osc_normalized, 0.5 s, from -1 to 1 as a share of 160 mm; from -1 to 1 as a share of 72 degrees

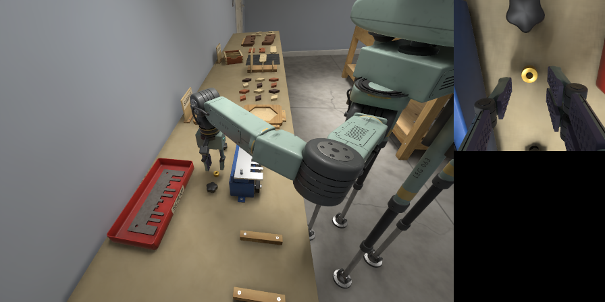R 665 -181 57, 1 -1 -100, 83 -55 1, 39. Base. Camera 776 344 565, -22 -73 -65, -93 36 -8

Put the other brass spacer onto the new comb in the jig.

[0.004, -0.001, -0.056, 0.000, 0.000, 0.000, 0.35, 0.000, 0.000, 0.000]
